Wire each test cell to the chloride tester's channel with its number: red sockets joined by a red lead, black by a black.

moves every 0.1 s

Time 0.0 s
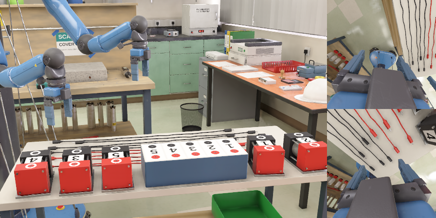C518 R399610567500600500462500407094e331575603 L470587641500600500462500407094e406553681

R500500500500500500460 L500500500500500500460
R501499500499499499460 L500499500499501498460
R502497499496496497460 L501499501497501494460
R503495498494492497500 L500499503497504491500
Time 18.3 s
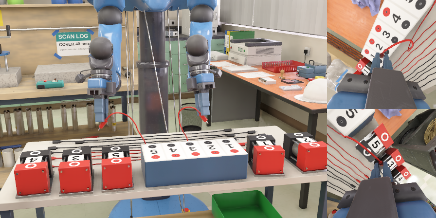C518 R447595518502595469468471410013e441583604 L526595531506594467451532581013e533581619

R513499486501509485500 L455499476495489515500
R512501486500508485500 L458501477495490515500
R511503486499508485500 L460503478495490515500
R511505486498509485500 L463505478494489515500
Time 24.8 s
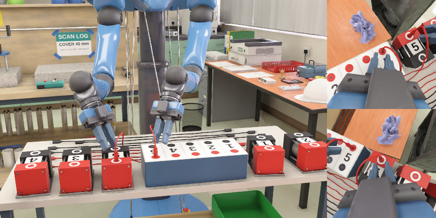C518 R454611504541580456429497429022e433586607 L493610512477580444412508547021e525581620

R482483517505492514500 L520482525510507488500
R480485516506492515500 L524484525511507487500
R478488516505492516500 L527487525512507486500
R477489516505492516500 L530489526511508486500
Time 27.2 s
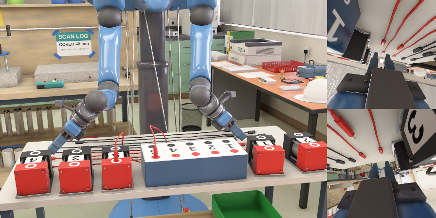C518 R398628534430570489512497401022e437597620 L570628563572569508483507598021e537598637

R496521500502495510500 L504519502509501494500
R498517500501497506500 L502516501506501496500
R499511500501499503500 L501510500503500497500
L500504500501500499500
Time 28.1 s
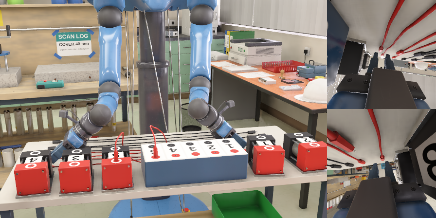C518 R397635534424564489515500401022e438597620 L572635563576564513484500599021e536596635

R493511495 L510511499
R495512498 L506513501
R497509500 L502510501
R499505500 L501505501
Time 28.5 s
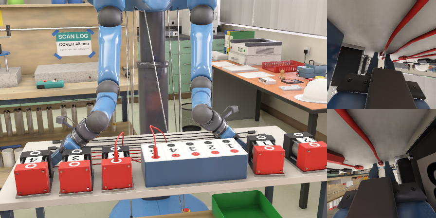C518 R394640533424564491512499401022e437595618 L574639562576564512484501599022e537596634

hold
hold
hold
hold
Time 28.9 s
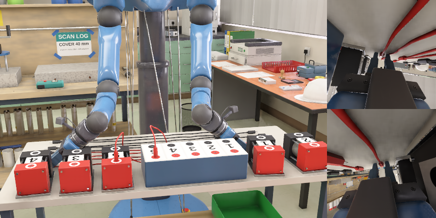C518 R394640533424564491511499401022e437595618 L574640562576564512484501599021e537596634

hold
R501501499
hold
hold
R501501499500500500478 L500504500500500501479
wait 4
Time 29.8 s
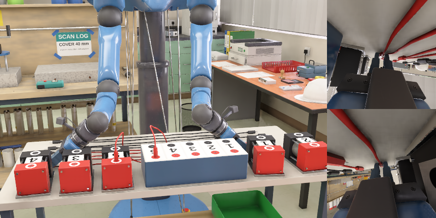C518 R394640533424564491511500401013e437595617 L574640563576564513483500599013e537596634

hold
R501495499500501499500 L500497499
R501484500500501498500 L498487499498500501500
R502473501498503495500 L495475499494499504500
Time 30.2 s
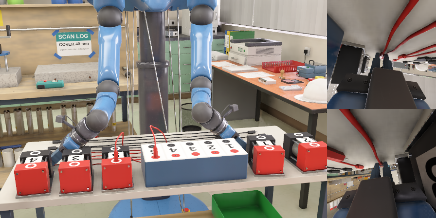C518 R395637533424565491511499401013e437596618 L574637562575565512484501599013e537597635

R503464502495506490500 L491467500490498508500
R503461502493509487500 L488465498487498510500
R502463500493510486500 L486468495485499510500
R501467496493509486500 L485471491485499509500
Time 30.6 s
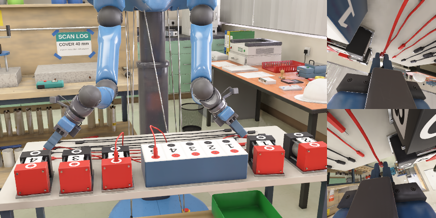C518 R396621533436577492498489401013e435594615 L569623561565576500480517597013e538599638

R502470493493509486500 L483474489485499509500
R501472492494509486500 L481475487485498510500
R501474491494509486500 L480476487486498511500
R500476489493509486500 L478477486487497512500
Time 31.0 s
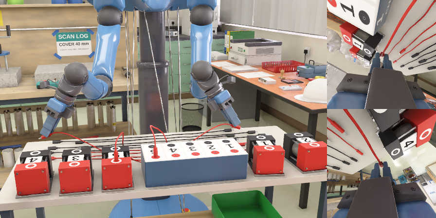C518 R396609529453588491481481404013e430587608 L561612556552584483474535590013e537598637

R500478488493508486500 L476478484488496513500
R500481486493508486500 L475480483489496514500
R500484485493509486500 L474482482490496515500
R499487484493509485500 L473484481491495515500
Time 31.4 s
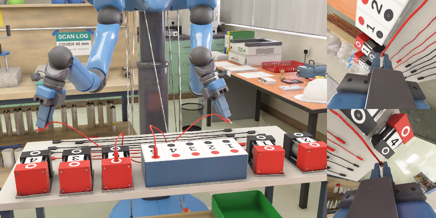C518 R396600523471595486464476410013e425580602 L549603549535589471460542581013e536594632

R499488483492509485500 L472485479492494515500
R500490483492509486500 L470487478493494516500
R499493483493509486500 L469489478495494517500
R499496482493508486500 L468492477499493517500
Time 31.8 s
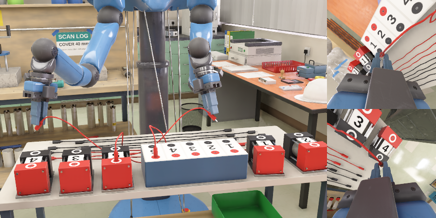C518 R396596516490597478447476419013e418574599 L536597539516592465443538573013e534588625

R500497481492508486500 L467494475502492516500
R500500481493509486500 L466497474502492516500
R499502482493509486500 L466500473500492516500
R500504483492509486500 L468503473497492515500
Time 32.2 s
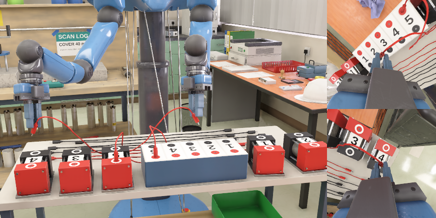C518 R396596507507594468432481430013e413570598 L521596528497595468427520565013e532577616

R500506483492509486500 L472506474493492515500
R500508483493508486500 L477509476491492514500
R500510484493509486500 L482512478490493514500
R501512486493509487500 L486514481490493513500
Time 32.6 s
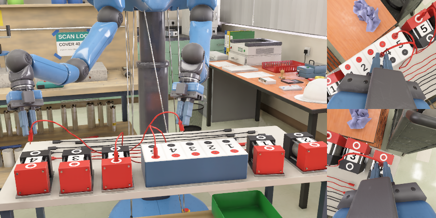C518 R395600499521587455419490442013e409569598 L509599517481588457416509554013e531577616

R501514488493507488500 L490514484490493511500
R501513490494506489500 L493514487491494510500
R502512492495505491500 L495514490493496508500
R501511494497504494500 L498513493495497505500
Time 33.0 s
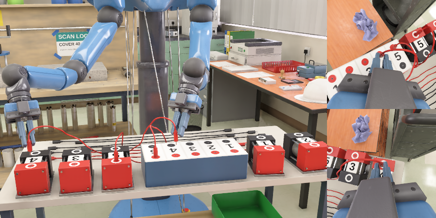C518 R396606494530578445413499451013e407571600 L505606511472579445411501546013e532581619

R501510496 L500510495
R500508498 L501508497499500501500
R500505499 L500506499
R500503500 L500504501
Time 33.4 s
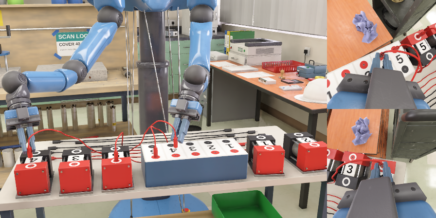C518 R396610493531577444412500452013e407571600 L505610509471577442411500545013e533582620

L500502501
R500501501
hold
hold
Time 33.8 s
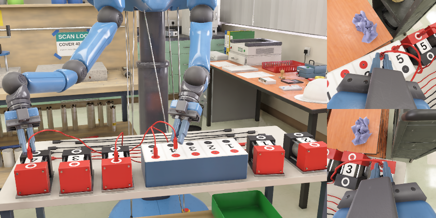C518 R396610493531577444412500452013e407571600 L505610509471577443411500545013e533582620

hold
hold
hold
R500499501
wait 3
R499502500499500499500 L500503500500499501500
R499505500 L500507499
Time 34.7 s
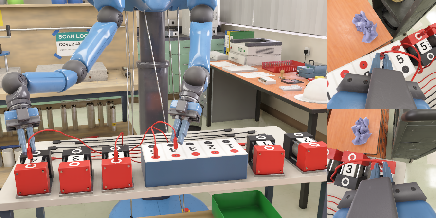C518 R396611493531577444412500452013e407571600 L505611509471576442410500544013e533583620

R500507500 L500508499500500501500
R500506500 L500506499
R500506500 L500506500
R500506500 L500507501
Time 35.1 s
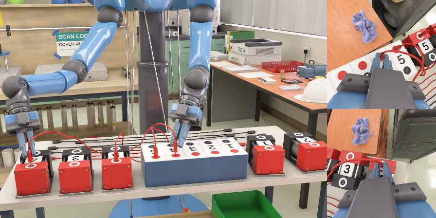C518 R396613493531576443412500452013e407571601 L505613509470576442410499544013e533583621

R500506500 L500508501
hold
hold
hold
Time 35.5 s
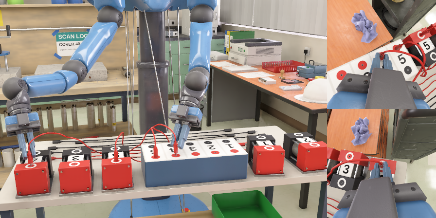C518 R396614493531576443412500452013e407571601 L506614509470576442410499544013e533583621

R500508500 L500509499502500499500
R501514500502500501500 L499515499
R501517500503500501500 L499518499502500499500
R501520500504500501500 L499522500504500499500
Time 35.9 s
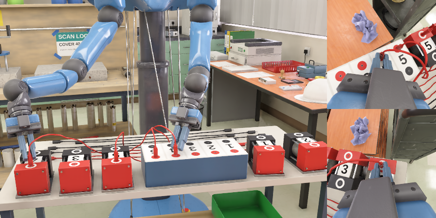C518 R396616493531576442412499452013e407570600 L506616509471575441410499544013e533583621

R501522499 L499523500
R501522499505500501500 L499521498
L499520498505501498500
L499517498
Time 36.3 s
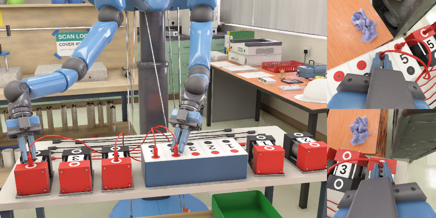C518 R396617493530576442412499453013e407569599 L506618509471576442411499545013e533582620

R500513500504500500500 L499511499503500499500
R500507501503500500500 L499504499502500500500
R500503501502500500500 L499501499502500500500
R500500501 L499498499501500500500
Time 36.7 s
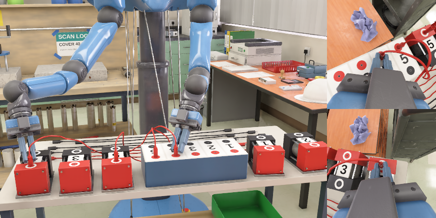C518 R396617493531577443412500453013e407571600 L506618509471577443411499545013e533583621

hold
R500500501500499500500
hold
hold
R500500501501500500510 L499498499499500500510
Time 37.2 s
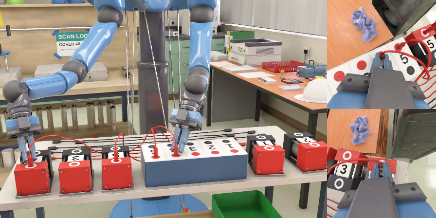C518 R396617493531576443412500452013e407571600 L506618509471577444411499545013e533583621

R500500501501500500509 L499498500499500500509
hold
hold
L500499500
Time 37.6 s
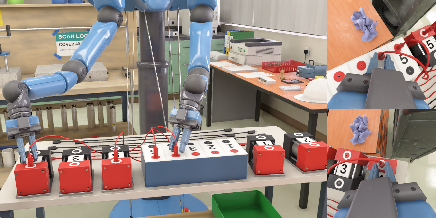C518 R396617493531577444412500452022e407571600 L505617509471577443411499545023e533583621

hold
R500498501 L501498501
R498490507 L504491507
R497483514501499502500 L508484514502501499500
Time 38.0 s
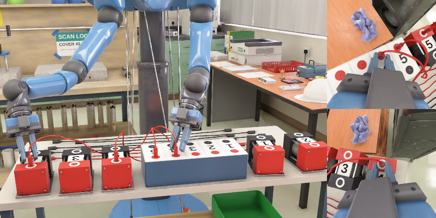C518 R395615494531577444412500452022e407572601 L506615510471577443411499545022e533584622

R498481518503495507500 L513481520505504494500
R499481520505492512500 L518481523508506489500
R501484521506491514500 L523484524509507487500
R503487522507491514500 L526486525510508487500
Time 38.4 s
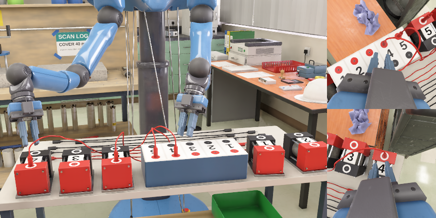C518 R395607503523585452418490443022e409576603 L514607519478585453415507552022e535584622

R506489523508491514500 L530488527510508487500
R508490523507491514500 L533489528509508486500
R509491523507491514500 L538491530506508485500
R510493524507491514500 L542493531503508485500
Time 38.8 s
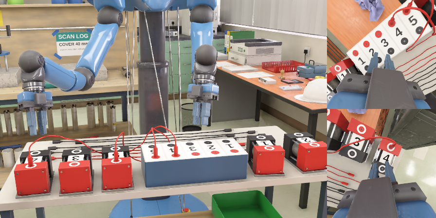C518 R398603513510593464429481432022e414579604 L528602531492593465424517563022e538585622

R511495524505491515500 L543496530501508484500
R512497523504491515500 L543498528499508484500
R513499522503491515500 L542500526500507483500
R513501521502491516500 L540502525502506483500
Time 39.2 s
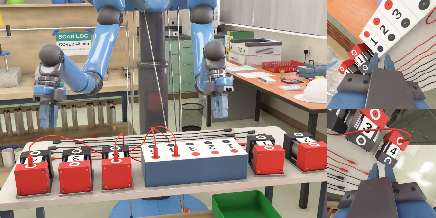C518 R403601523493595470445471422022e422586608 L547601543510593464438534571022e542592630

R513503521501491516500 L538504524504506483500
R514504520502491515500 L537506523506506484500
R514506520504491515500 L536507522507506484500
R513508519505492515500 L534508521508505485500
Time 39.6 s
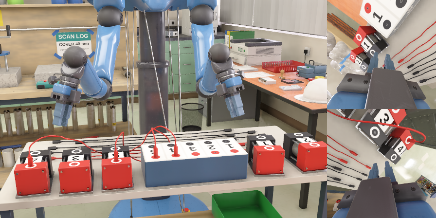C518 R409603532474592471464463414022e430593615 L564604553530590469455542579022e544597636

R513510519506492515500 L531510519510505486500
R513511518507492515500 L530512519511504486500
R512513516507492514500 L529513518512504487500
R511515515508493513500 L527514517513504488500
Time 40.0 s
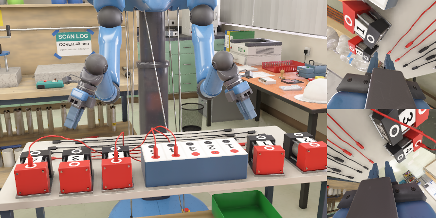C518 R415608540457587476484466407022e437599622 L578609561546586480469537588022e545600641

R511517514509493513500 L526515516513503489500
R510519513510493514500 L524517516514502490500
R509521512511494514500 L522519514515501491500
R508524510511495513500 L519521512515501491500
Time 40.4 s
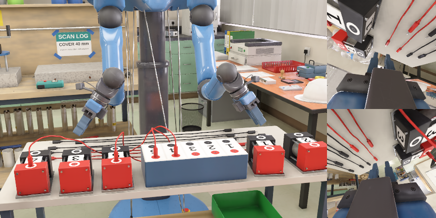C518 R420616546442580484499480402022e443602627 L589616568559581497477521595022e547601643

R506526508510495513500 L517524511515502490500
R505527506510494513500 L515527509514504490500
R503525504508494511500 L511526506511504490500
R502522502505494509500 L507523503508504491500
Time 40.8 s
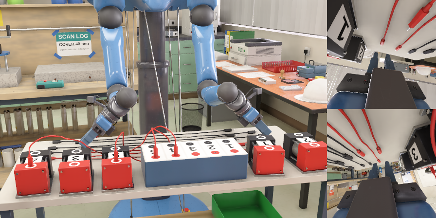C518 R422628548429569490510496401022e446603631 L596628572571570509483504599022e546602644

R501519501503496507500 L504519501505503494500
R500514500502497504500 L502514500502502497500
R500507500 L501508500
R500502500 L500502500500501499500
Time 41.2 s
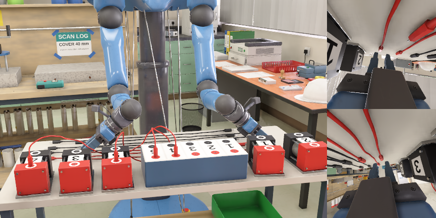C518 R422634548424564488515500401022e446604632 L597634572576565510487500599022e546603645

R500500500500500500500
L500499500500500500500
R499500500 L501500500
R495504499500501500500 L505503499
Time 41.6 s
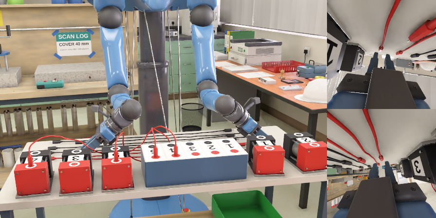C518 R422634548424564488515500401022e446604632 L597634572576564510487500599022e546603645

R492509498500502501500 L509507498
R493511498 L508510498500499500500
R495510499 L505512500
R497507500 L503509501
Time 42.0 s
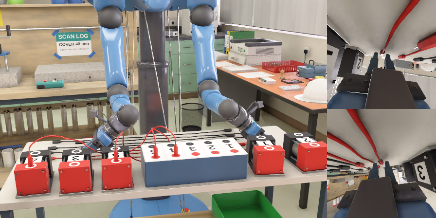C518 R419639547424564490513500401022e445603631 L600639571576564511486500599022e547602644

R499505500 L501506501
hold
hold
hold
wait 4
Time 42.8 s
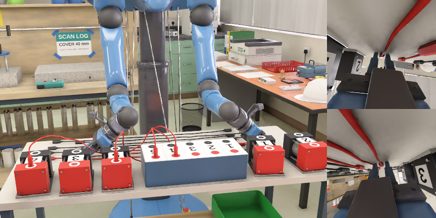C518 R419640547424564490513500401022e445603631 L600640571576564511486500599022e547602644

R500501500500500500479 L500500500500500501478
hold
L500500500500500500500
hold
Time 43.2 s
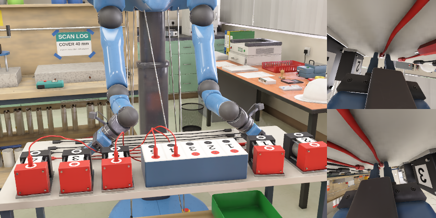C518 R419640547423563490513500401014e445603631 L600640571576564510486500599017e547602644

hold
hold
R500495501500501499500 L499494501
R501484502500501498500 L497484501499500501500
